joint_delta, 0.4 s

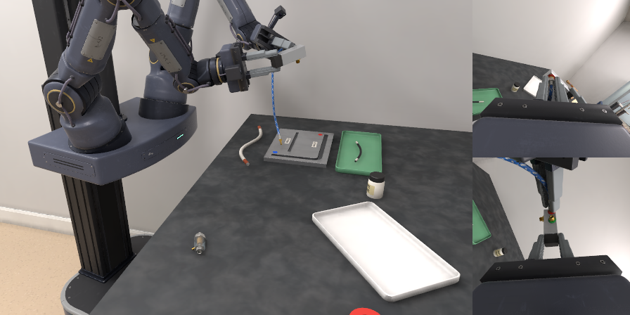R joints -13 43 26 129 10 -87 59, 493 36 281, 93 31 19, -14 -18 97, 28. L joints -21 15 -27 129 128 56 49, 510 109 302, 80 -60 1, -52 -69 51, 12. Torso joints 475. Camera 892 -901 504, -43 80 -43, 88 47 -2

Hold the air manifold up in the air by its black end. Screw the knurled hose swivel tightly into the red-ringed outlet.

R501501500500494497505472 L458507452500500511002488
